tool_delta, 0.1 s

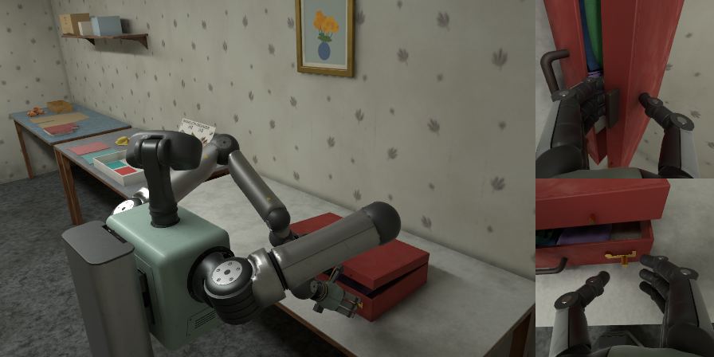R 190 860 1124, 58 64 50, 65 2 -76, 43, tips 0 -31 145, 23 29 147, 0 29 147, -23 29 147. L 143 806 1319, 60 61 52, 48 -79 38, 41, tips 0 30 145, 23 -28 146, 0 -29 147, -23 -29 146. Base. Camera 949, -2 36 93, 100 6 0

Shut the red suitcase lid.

R500500500500500500501t500500500i500500500m500500500r500500500 L500489502500500500499t500500500i500501500m500500500r500500500
